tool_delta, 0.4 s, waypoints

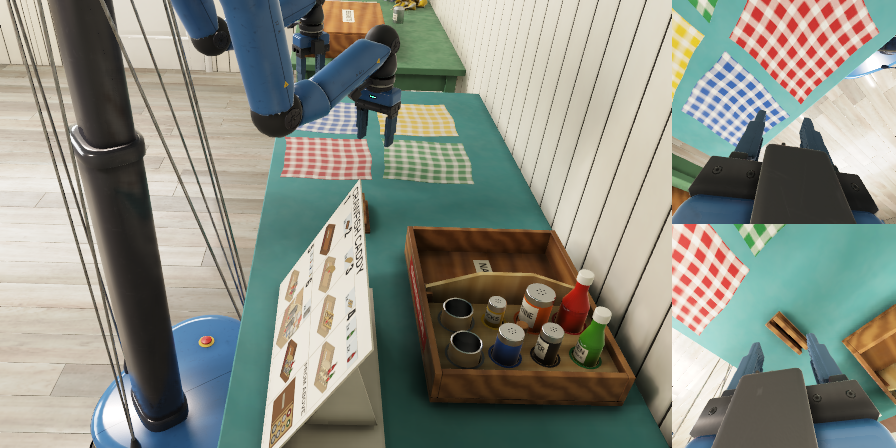R 117 607 1255, 1 100 -1, 84 -1 -55, 63. L -51 601 1625, 0 100 0, -84 0 -55, 50. Base. Camera 799, 2 57 82, 100 -4 0

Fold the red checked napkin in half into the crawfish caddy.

R554356495500501445500 L547477500500500554500 B500500500
